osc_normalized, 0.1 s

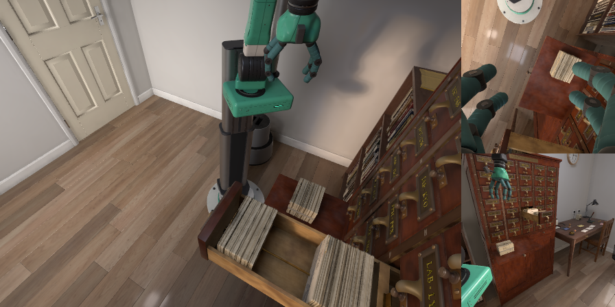R 426 -47 1366, -10 10 -99, 37 93 5, 81, tips 18 -52 146, 18 45 147, -18 45 147, -18 -45 147. Camera 913 -352 1637, -66 21 -73, 27 96 3

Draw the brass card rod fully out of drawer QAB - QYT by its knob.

[0.041, -0.079, -0.045, 0.027, 0.028, -0.107, 0.00, 0.000, 0.021, 0.000, 0.000, -0.022, 0.000, 0.000, -0.022, 0.000, 0.000, 0.022, 0.000]
